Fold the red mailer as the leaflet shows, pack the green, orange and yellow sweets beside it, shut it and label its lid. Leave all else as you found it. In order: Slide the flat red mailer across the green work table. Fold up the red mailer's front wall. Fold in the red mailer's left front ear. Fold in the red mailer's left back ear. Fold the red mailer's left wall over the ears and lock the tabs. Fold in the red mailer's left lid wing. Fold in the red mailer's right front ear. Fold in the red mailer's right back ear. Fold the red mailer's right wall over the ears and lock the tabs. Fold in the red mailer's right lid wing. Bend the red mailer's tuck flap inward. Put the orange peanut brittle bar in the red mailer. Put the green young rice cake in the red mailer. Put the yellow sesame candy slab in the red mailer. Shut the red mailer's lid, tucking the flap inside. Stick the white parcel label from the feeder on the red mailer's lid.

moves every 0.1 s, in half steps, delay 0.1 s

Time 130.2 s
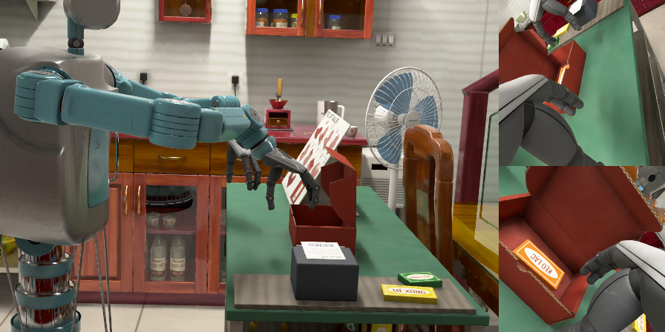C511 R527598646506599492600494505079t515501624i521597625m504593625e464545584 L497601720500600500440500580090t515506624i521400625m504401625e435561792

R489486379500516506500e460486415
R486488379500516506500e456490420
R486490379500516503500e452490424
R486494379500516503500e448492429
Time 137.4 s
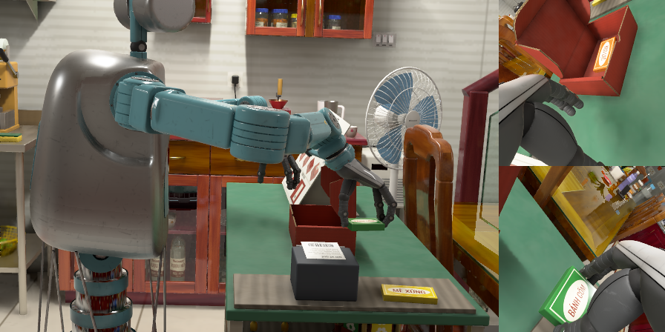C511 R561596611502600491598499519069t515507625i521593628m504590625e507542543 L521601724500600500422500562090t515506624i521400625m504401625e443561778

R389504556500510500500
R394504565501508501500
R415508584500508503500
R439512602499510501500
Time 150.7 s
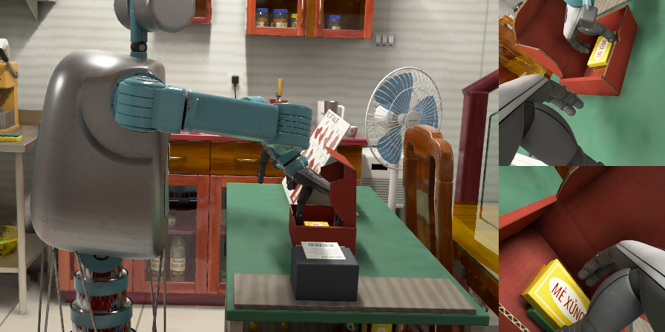C511 R547610669504597476600497502072t515503624i521590625m504590625e523546609 L521601724500600500422500563090t515506624i521400625m504401625e443561778

R432434503
R411446501506500500500e501470504
R421438494517502506500e505450485
R448420485531502513500t500501500e509432445
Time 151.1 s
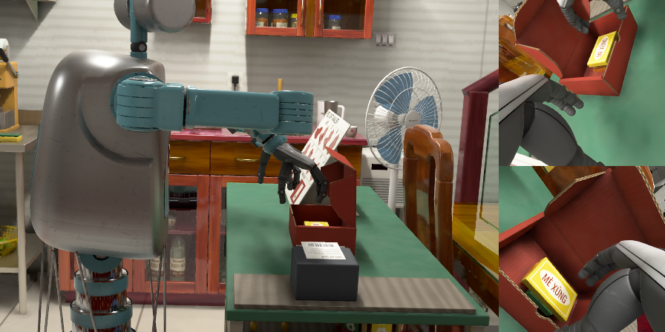C511 R531595669505598482600495502073t515503624i521590625m504590625e523537607 L521601724500600500422500563090t515506624i521400625m504401625e443561778

R474406478547502519500e508440405
R491398473556504522500e503466380
R498396472558504525500e495488371
R500416476547502519500e490500395
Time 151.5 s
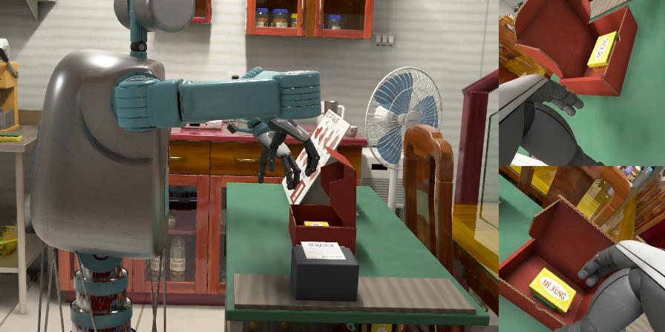C511 R527575665490598520600510501072t515503624i521590625m504590625e524529584 L521601724500600500422500563090t515506624i521400625m504401625e443561778

R500456489525500510500e492502447
Re498500486
hold
hold
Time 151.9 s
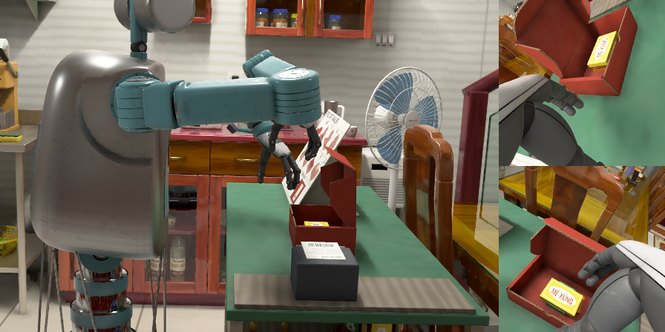C511 R527569664486594531599514502072t515503624i521590625m504590625e523529577 L521601724500600500422500562090t515506624i521400625m504401625e443561778

hold
R523460495511502512500t500502500i500498500m500498500 L516494494493504493500
R547426492522506524500t500505500i500495500m500495500 L532488487485510487500
R575436490525508536500 L539486483482512484500
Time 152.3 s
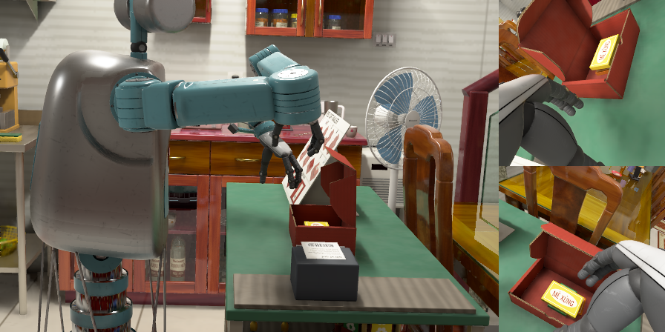C511 R530563664481592536598519502070t515504624i521589625m504589625e523529576 L524600723504600497423505564090t515506624i521400625m504401625e443561778

R595470494524508543500t500505500i500495500m500495500 L537488485482512484500
R608500496524510546500t500504500i500495500m500495500 L539490486482512484500
R605520496522512545500t500504500 L540488485482512484500
R592536497518512538500t500504500i500497500m500498500 L539488483482512484500
